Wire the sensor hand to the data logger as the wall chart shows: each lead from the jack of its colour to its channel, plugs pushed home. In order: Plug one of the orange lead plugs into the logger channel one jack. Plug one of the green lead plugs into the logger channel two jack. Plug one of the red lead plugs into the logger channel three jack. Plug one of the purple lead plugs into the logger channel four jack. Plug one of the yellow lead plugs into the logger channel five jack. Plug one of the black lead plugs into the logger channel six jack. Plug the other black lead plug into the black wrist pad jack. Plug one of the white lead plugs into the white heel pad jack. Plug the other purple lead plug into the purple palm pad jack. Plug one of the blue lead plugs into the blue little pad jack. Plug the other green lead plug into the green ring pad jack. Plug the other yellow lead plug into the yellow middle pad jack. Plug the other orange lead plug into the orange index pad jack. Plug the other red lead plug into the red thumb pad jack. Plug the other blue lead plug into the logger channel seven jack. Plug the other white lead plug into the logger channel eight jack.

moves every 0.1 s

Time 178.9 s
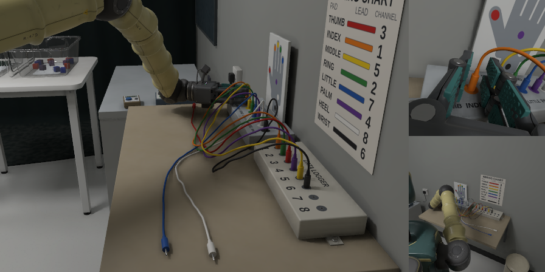C522 R529587543598500479479500402023e448508467

R486494504501501501500
R477487508505502502500
R474481510509504504500e496485498
R477482510512505507500
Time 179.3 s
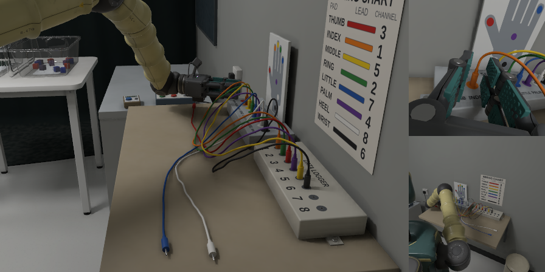C522 R520582546597505476476506403023e445504467

R482487508514507509500
R486493507515507510500
R489498506515507510500
R491501505515507510500e510500491
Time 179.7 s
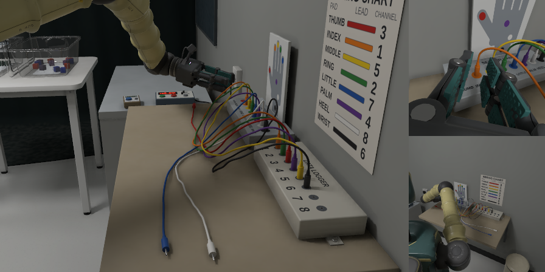C522 R514578549593522471466520408023e446500465

R491502505514506510500
R490502505514507511500
R490501505514507511500
R490501505513507511500
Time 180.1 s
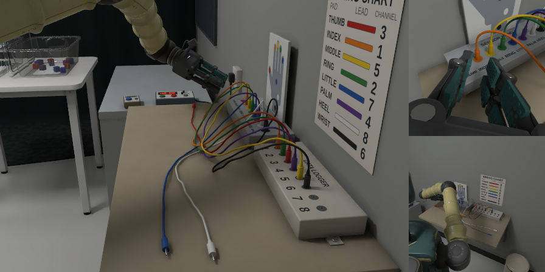C522 R509579551583545468451534420023e450500462

R490501505513507511500e511502491
R490501505513508512500e512504490
R490501505513508512500e511503491
R490501505512508512500e511504491
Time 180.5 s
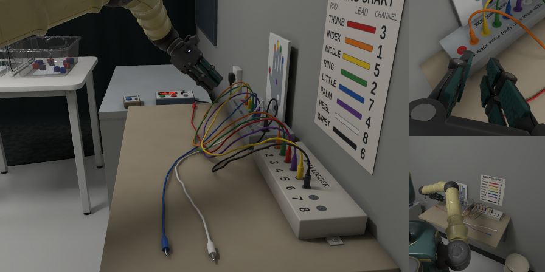C522 R505580553572563469438538431023e454501458

R490501505512508512500
R490502505511509512500
R490502505511510513500
R490501506511509513500
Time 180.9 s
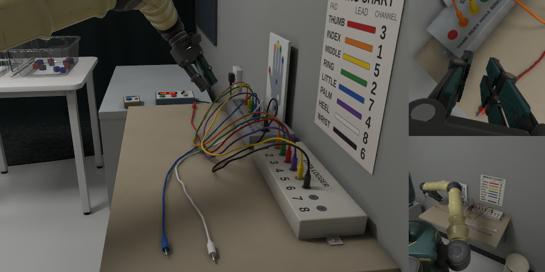C522 R501580555555579473423536447023e458503455

R491501505511510512500
R490501504510510512500e511509491
R490501505510510512500e512511491
R491501506510511512500
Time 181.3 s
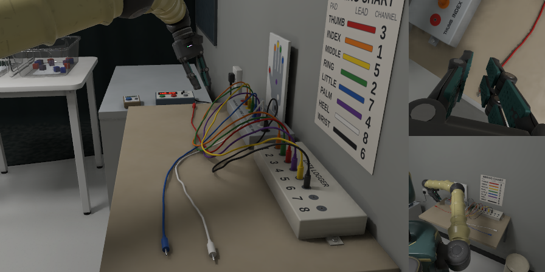C522 R496581558533592481409526467023e463506451

R491501505510511512500
R490503505510511512500
R491505504509511512500
R494511503509511512500
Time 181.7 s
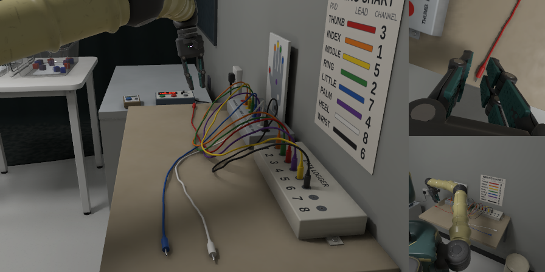C522 R492582560514599491402512486023e467510447

R496516502509511511500
R499516501506508508500e511517488
R500511500504505505500e508513493
R499507500e504507496
